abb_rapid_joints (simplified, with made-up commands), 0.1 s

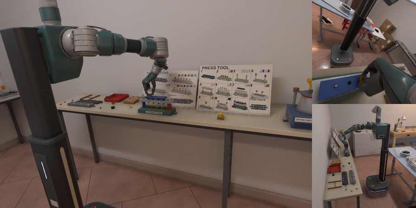R joints 80 36 -99 62 -58 90 61, 539 -177 130, 0 -1 -100, -78 63 -1, 10, tips 14 28 124, 15 62 125, 7 45 63, -10 43 56, -22 42 51. Torso joints 775. Base. Camera -548 -750 457, 85 42 -31, 42 -91 -8
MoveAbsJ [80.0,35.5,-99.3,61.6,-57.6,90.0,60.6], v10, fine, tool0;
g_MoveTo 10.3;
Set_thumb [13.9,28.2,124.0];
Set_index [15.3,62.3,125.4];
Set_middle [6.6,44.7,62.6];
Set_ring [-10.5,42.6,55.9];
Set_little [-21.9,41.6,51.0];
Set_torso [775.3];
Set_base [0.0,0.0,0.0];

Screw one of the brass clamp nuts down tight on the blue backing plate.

MoveAbsJ [78.4,45.4,-97.3,72.8,-55.1,71.3,85.3], v500, fine, tool0;
g_MoveTo 0.0;
Set_thumb [18.0,44.1,119.1];
Set_index [17.3,48.1,121.0];
Set_middle [6.5,44.3,63.0];
Set_ring [-10.7,42.8,55.5];
Set_little [-21.3,40.9,51.1];
Set_base [0.1,0.1,0.0];
